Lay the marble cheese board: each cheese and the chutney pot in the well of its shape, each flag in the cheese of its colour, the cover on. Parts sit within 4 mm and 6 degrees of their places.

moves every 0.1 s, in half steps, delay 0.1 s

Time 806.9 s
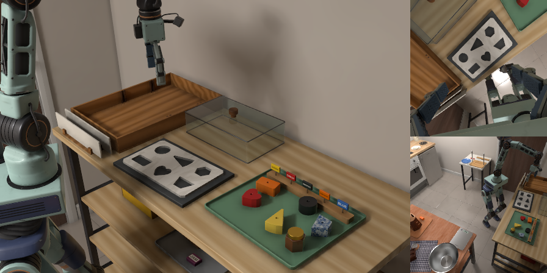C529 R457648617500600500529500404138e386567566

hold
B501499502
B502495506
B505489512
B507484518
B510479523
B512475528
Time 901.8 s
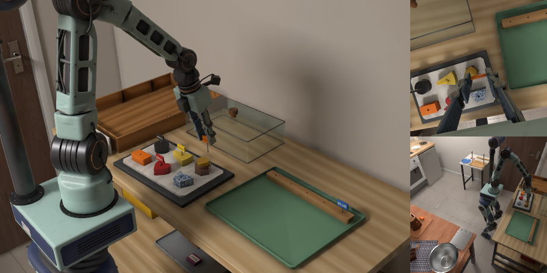C529 R488690598519597517568500427035e428567536

R404500546
R404500546501498504500
R403500544
R405502543503498501500
R406506545
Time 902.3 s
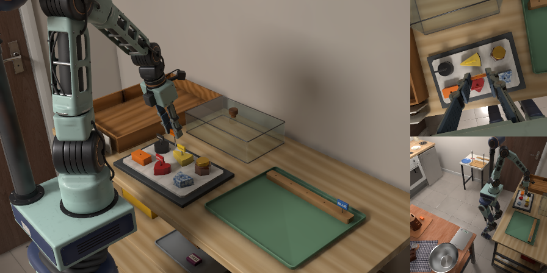C529 R462690610518597518569501428035e422566535

R404510546501498502500
R410518543501498502500
R416526539e473510536
R431536531503498501500e471512541
R453542522
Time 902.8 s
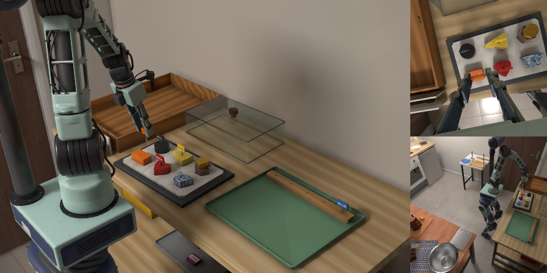C529 R438696621518597519570501429035e416569544

R476538511
R493526503
R499512498501500502500
hold
R500500500
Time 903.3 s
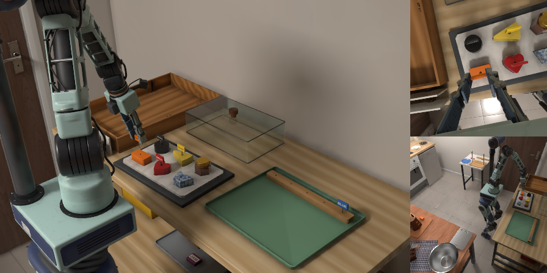C529 R435702622517597520570502429035e414570549

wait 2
R500506500
R501514497
R501520497
R500520500
R500518500501498502500
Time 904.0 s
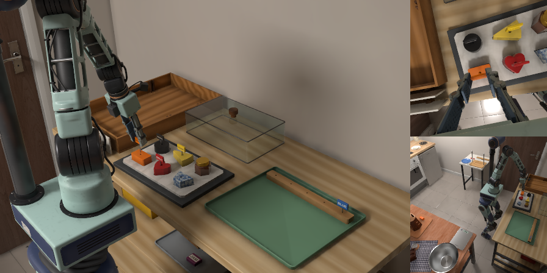C529 R435705622517597519570502429035e414571551

R500518500
R500516500
R499512498
R499508498
R497504499
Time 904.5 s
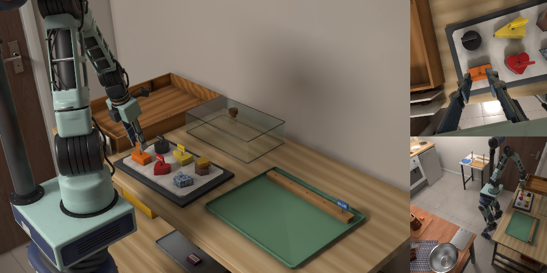C529 R435709622516597520571503430035e414573555

R497502499
hold
R499504498
hold
R500504500
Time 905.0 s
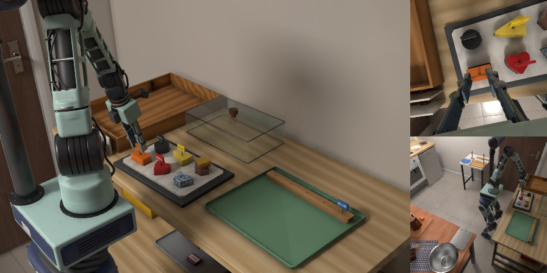C529 R435710622516597520571503430035e413573556

R500502500
hold
hold
R500498500
R500496500
hold
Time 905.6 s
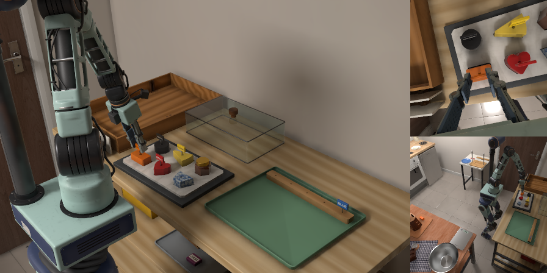C529 R435710622516597520571503430035e414573555

hold
R498502501
R498504501
R500504500
hold
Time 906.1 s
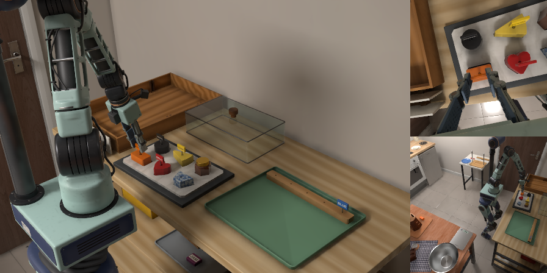C529 R435710622516597520571503430035e413573556

hold
R499500498
R499498498
R500496500
R500498500
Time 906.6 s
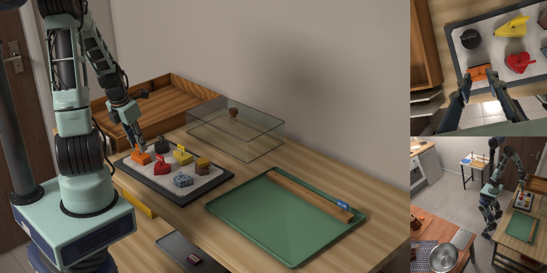C529 R435710622516597520571503430035e414573555

R500502500
R500506500
hold
hold
hold
R500504500
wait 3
R500504500500500500515
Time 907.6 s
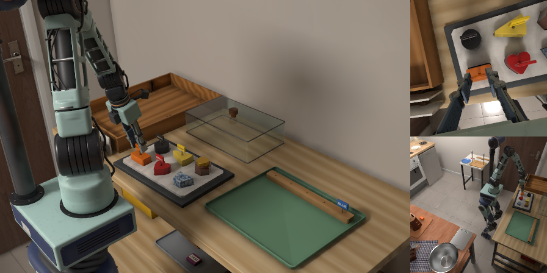C529 R435710622516597520571503430035e414573556

hold
hold
hold
R500496500
R500484500
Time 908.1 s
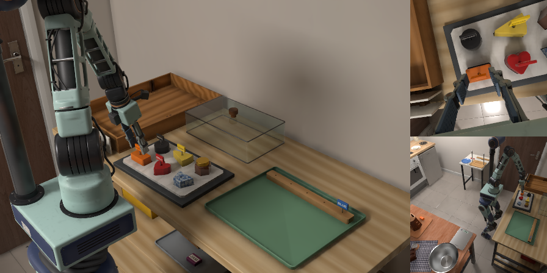C529 R435711622516597520571503430050e413573556

R502470499
R514454492
R530444484
R557452470
R579468461
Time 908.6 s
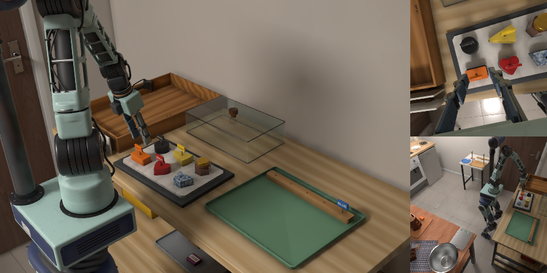C529 R441699618516597520571503430050e418568544

R593480453499502498500
R593488451
R595494453497502499500
R595498453
R597500452499502498500
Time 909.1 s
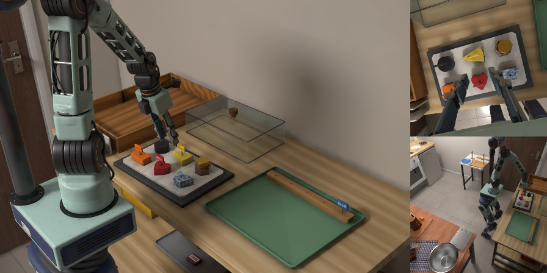C529 R467696605516597519570502429050e424567537

R595500451499502498500
R595500451
R595500453497502499500
R597500452499504498500
R593500451
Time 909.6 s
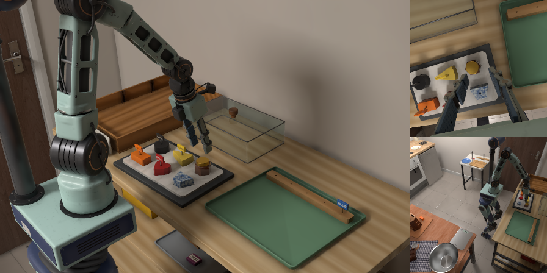C529 R491696593517597519569502428050e430567538

R595500451497502499500
R595500451
R595502451499502498500e544516520
R596500450499502498500
R595500453499502498500
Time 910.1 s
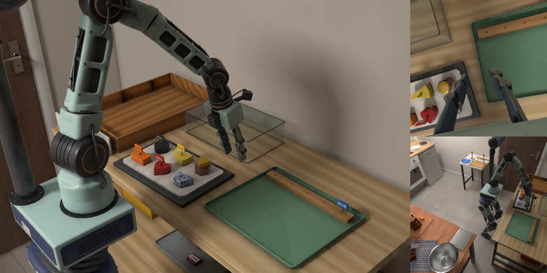C529 R517696580517597518568502426050e441571542

R593500453499502498500
R593500451499502498500
R596500450
R595502453499502498500
R595500451
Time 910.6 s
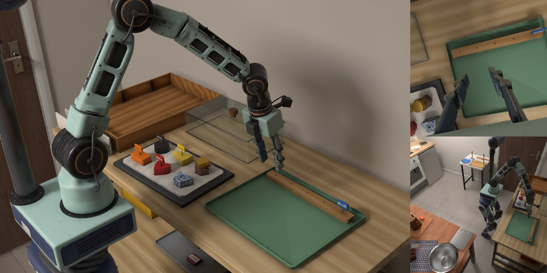C529 R545696566518597517566501425050e461579544

R593500453499502498500
R595502453499504498500
R595506451
R593510451499502498500
R593518453499502498500e567562491
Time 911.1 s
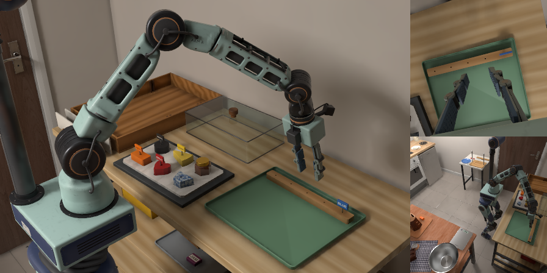C529 R571697552518597516565501424050e479591541

R587526458
R568536465
R548540475
R525536488
R507526497
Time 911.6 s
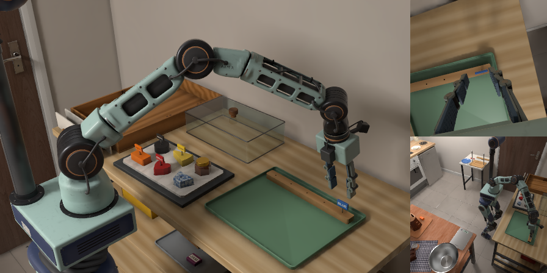C529 R587706544518597516565501424050e493607538

R502514499
R500504500
hold
hold
R500512500497502499500
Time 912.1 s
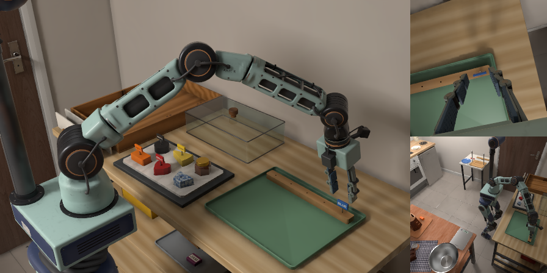C529 R587708544519597516565500424050e493607538

R500524500495502498500
R501530502497500497500
R500530500
R500526500499500498500
R500518500499500498482
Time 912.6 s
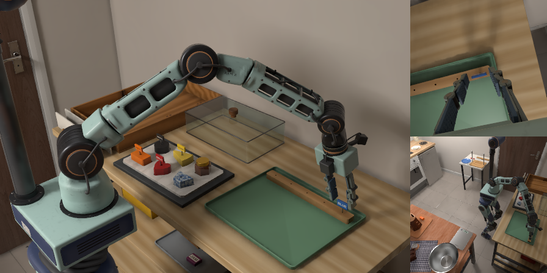C529 R588715544520597514564498423050e494609539

hold
R500500500
hold
R500500500498500501495
R500500500
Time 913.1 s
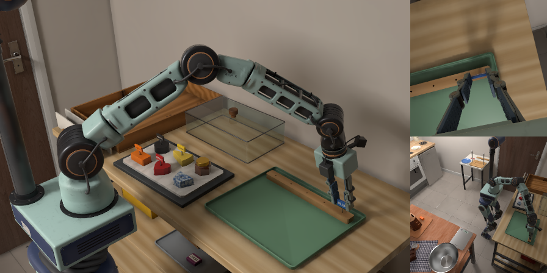C529 R588716544521597513564497423035e494609539

hold
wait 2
Re498502507
Re499508520
Re498512529
Re497512531
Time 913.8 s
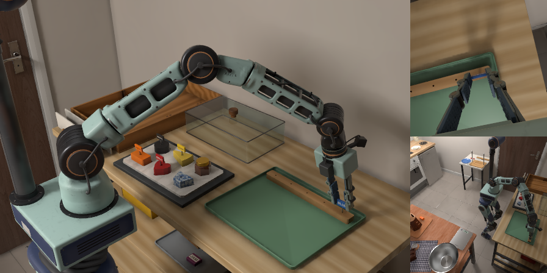C529 R588716544521597513564497423035e494610542

R500498500e496512529
R500486500e495504519
R500472500e492492507
R500456500e489482500
R496448501e485476499
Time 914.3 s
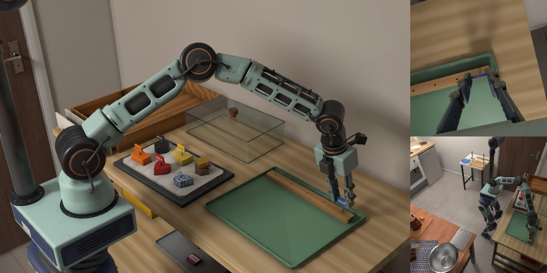C529 R588713544521597513564497423035e493611547

R481434507e472460504
R462426512e457444510
R438434522501500502500e441434514
R419448529e428430515
R408464533501498502500e422432515
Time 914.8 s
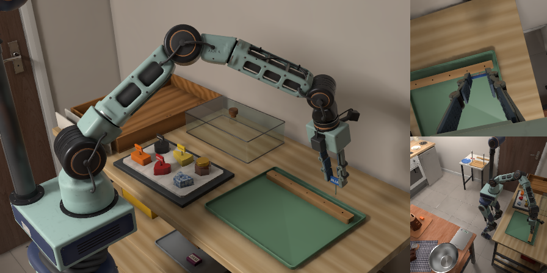C529 R577695548521597513564497423035e479595550

R403476533501496502500e422438509
R402488535e424446503
R400494536501498502500e425450499
R400498536501498502500e427456494
R401500534501496502500e429460489
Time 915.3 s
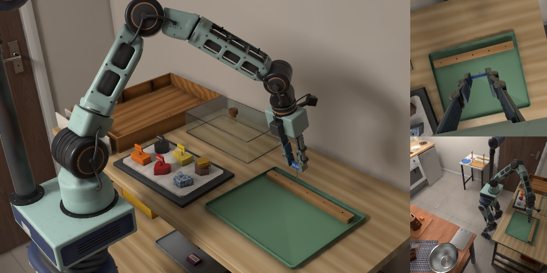C529 R551690557521597515566497425035e457579550

R402500535
R400500536501498502500
R400500536503498503500
R400500536
R402500535501496502500
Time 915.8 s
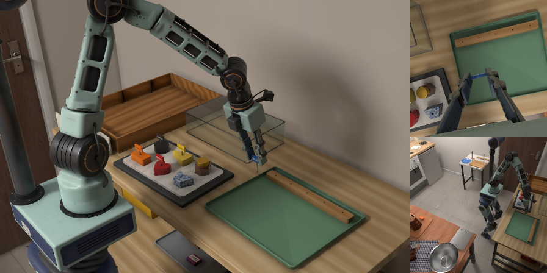C529 R523690567520596517567499426035e438570542

R402500535501496502500
R401502534
R401502534501498502500
R398506537501496502500
R400510536
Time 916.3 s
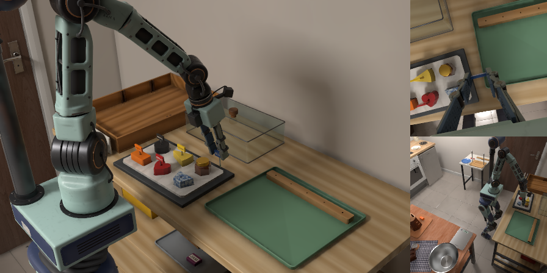C529 R499690576520596518569499428035e427566529

R402518535503498503500
R412524532
R428534525
R449540518
R473536508
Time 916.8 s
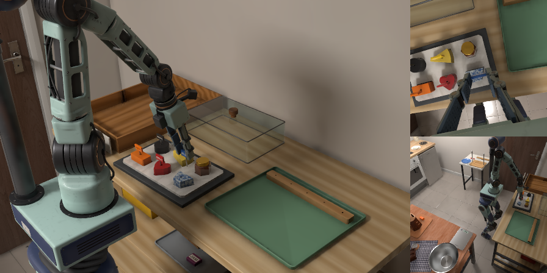C529 R475696584519596519570500429035e424565523

R491526504
R500514500
hold
hold
hold
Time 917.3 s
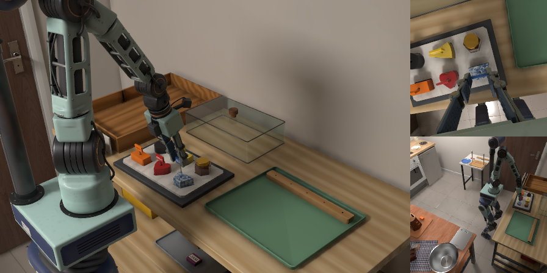C529 R471702585518596519570501429035e424566530

R499506503500498500500
R499514503501498502500
R500518500
R502518499501500502500
R500520500
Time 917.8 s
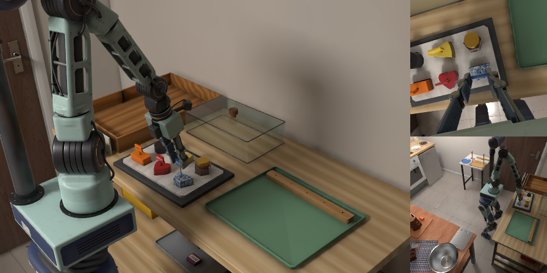C529 R471705586517596520571502429035e425566533

R500520500
R499516498
R499512498
hold
R499504498
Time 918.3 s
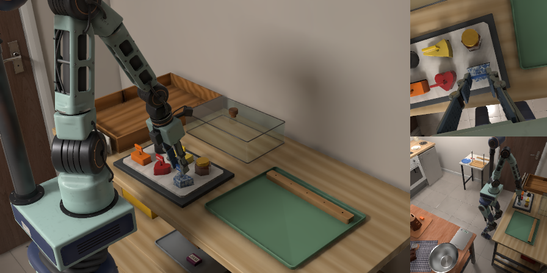C529 R471710586517597520571502429035e427567539

R497502499
hold
R500502500
R500504500
hold
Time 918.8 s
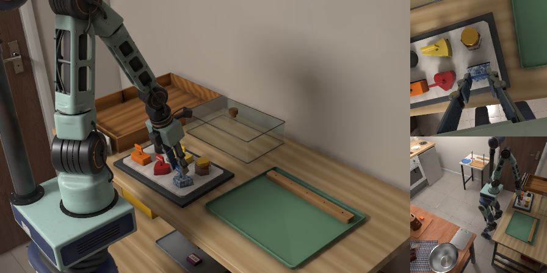C529 R471710585517596520571502429035e427567539

hold
R500502500500500500515
hold
hold
hold
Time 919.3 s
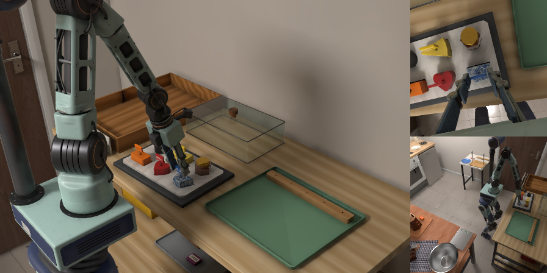C529 R471711585517596520571502429050e428568539

hold
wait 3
Re510500492
hold
Re515500488
hold
